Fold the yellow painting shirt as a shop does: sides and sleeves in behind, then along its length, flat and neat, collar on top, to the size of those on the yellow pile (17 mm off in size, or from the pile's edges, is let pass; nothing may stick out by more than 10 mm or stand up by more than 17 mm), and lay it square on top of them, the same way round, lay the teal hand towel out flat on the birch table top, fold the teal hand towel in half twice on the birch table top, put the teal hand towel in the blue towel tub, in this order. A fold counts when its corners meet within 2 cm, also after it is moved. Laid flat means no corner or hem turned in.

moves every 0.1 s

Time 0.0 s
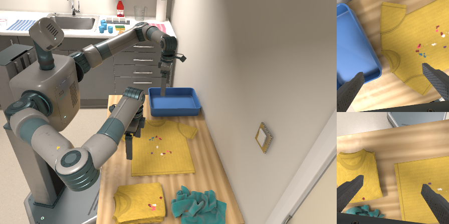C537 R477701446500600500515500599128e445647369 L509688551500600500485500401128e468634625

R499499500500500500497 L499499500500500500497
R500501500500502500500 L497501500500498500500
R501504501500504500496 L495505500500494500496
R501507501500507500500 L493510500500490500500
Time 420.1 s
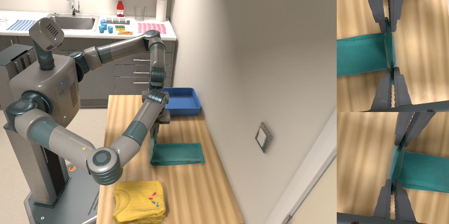C537 R499709474499597523599498513008e460662386 L497709499497599484401495488006e485634593

R533496504 L533496505500500499500e502503497
R533499504500500497500 L533499505500500498500e503506496
R534501504500500497500 L534501505
R534504505500500496500 L535504505501499498500
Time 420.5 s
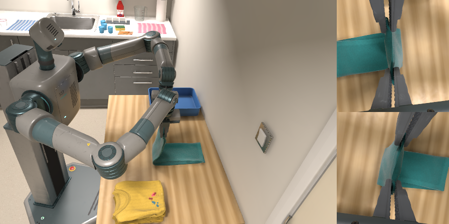C537 R511708475501597523599496513008e463661392 L509709500498599484401496488006e486636592

R535507505501501496500 L536507505501499497500
R534509504501501496500 L535509505
R533511504501501496500 L533511505500500497500
R531512504500500496500 L531512504e505509491
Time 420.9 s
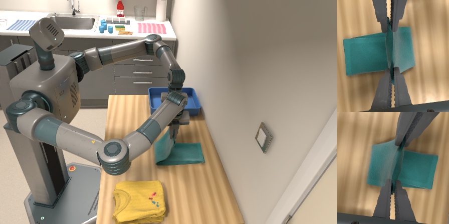C537 R524711477505597524599492512008e466663397 L522712501501599484401498487006e488639590

R529513504500500496500 L529513504500500498500e505510491
R527515503 L527515504
R525517502500501497500 L526517503500500498500
R524520503500501497500 L525519503
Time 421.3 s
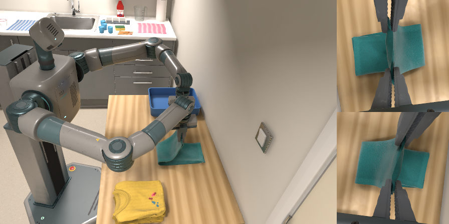C537 R534717478508597524599489512008e468665403 L532717502502599484401500487006e489643587

R523521503 L524520503501500498500
R522521503500500497500 L523520503501499498500
R521520502500500497500 L521521503
R520521502 L520521503500500498500
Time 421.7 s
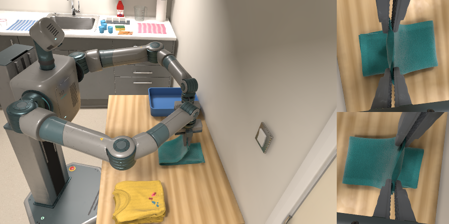C537 R542725479511597524598486512008e470669408 L541725503503599485401501487006e491649584

R519521502501501498500 L519521503
R518522502 L519522503e504514488
R517522502 L518522502e505515485
R516522502500500498500 L516522502
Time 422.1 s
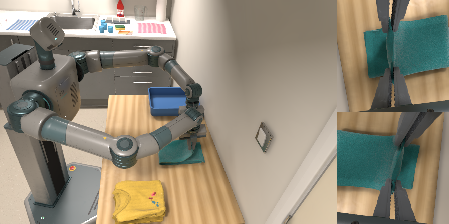C537 R549733480512596525598485511008e471673413 L548733504504599484401502487006e492653581

R515521501 L515521502
R513519501 L513519502
R511517501 L512517502
R510515501 L510515501
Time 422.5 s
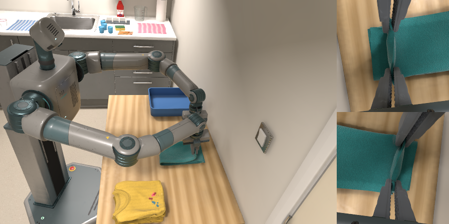C537 R554740480513596525598484511008e472676418 L553740505504599484401502487006e493659577

R508513501 L508513501
R507512500 L507511501
R506510500 L506510501500499499500
R505509501 L505510501
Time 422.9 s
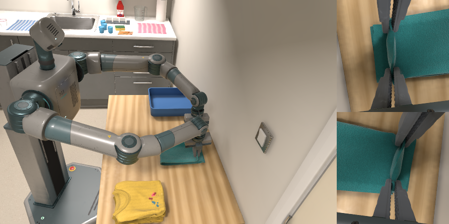C537 R557745480513596525598484511008e473678422 L556745505504599484401502487006e493662575

R504508500 L505508501
R503507500 L504507501
R502506500 L503505500
L501503500
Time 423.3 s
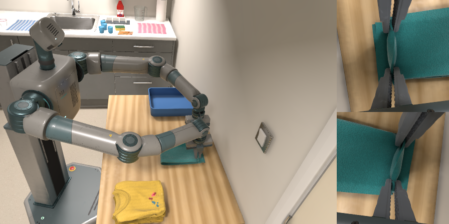C537 R559747481513596525598483511008e473679425 L558748505505599484401503486006e494665574

hold
hold
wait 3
R498499498 L499500499
hold
